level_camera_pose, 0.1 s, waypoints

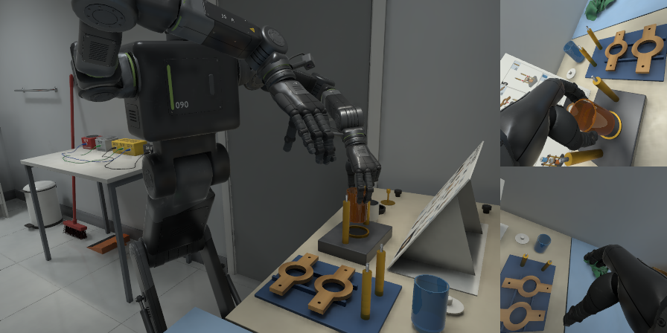R 104 158 668, 0 100 0, 57 0 -82, 96, tips 15 -12 123, 21 106 124, 4 106 125, -13 107 122, -28 104 102. L 282 350 922, 0 100 1, -13 -1 99, 52, tips 15 -12 124, 24 -80 125, 6 -80 125, -10 -42 56, -22 -42 51. Base. Camera 503, -1 27 96, 100 5 0
R526539417500600500557500418096t500500500i500500500m500500500r500500500l500500500 L571588481500600501487499599052t500500500i500500500m500500500r500500500l500500500 B500500500

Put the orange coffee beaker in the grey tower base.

L571591481500600500487500599038t501485498i499506500m500508498 B501500499
